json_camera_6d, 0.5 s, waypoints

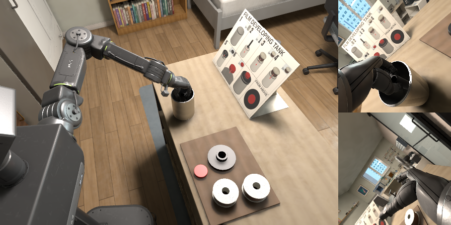R 159 281 526, 24 -86 46, 96 15 -22, 81, tips 13 -10 103, 18 89 104, 3 90 105, -11 90 102, -24 88 86. L 59 -69 1027, 10 59 80, -93 34 -13, 17, tips 13 -23 104, 20 -51 105, 4 -54 105, -8 -35 47, -18 -35 43. Base. Camera 887, -10 -61 -79
{"right": {"position": [0.159, 0.281, 0.526], "rotation": [-0.121, -0.492, -0.862, 0.963, 0.153, -0.223], "gripper": 0.081, "thumb": [0.013, -0.010, 0.103], "index": [0.018, 0.089, 0.104], "middle": [0.003, 0.090, 0.105], "ring": [-0.011, 0.090, 0.102], "little": [-0.024, 0.088, 0.086]}, "left": {"position": [0.059, -0.069, 1.027], "rotation": [0.348, 0.735, -0.582, -0.932, 0.336, -0.134], "gripper": 0.017, "thumb": [0.013, -0.023, 0.104], "index": [0.020, -0.051, 0.105], "middle": [0.004, -0.054, 0.105], "ring": [-0.008, -0.035, 0.047], "little": [-0.018, -0.035, 0.043]}, "base": [0.000, 0.000, 0.000]}

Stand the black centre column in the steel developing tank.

{"right": {"position": [0.159, 0.281, 0.526], "rotation": [-0.122, -0.492, -0.862, 0.963, 0.153, -0.223], "gripper": 0.081, "thumb": [0.013, -0.010, 0.103], "index": [0.018, 0.089, 0.104], "middle": [0.003, 0.090, 0.105], "ring": [-0.011, 0.090, 0.102], "little": [-0.024, 0.088, 0.086]}, "left": {"position": [0.060, -0.068, 1.028], "rotation": [0.349, 0.734, -0.582, -0.932, 0.336, -0.136], "gripper": 0.028, "thumb": [0.013, -0.016, 0.105], "index": [0.020, -0.059, 0.106], "middle": [0.004, -0.060, 0.105], "ring": [-0.008, -0.034, 0.048], "little": [-0.018, -0.034, 0.044]}, "base": [0.000, 0.000, -0.001]}
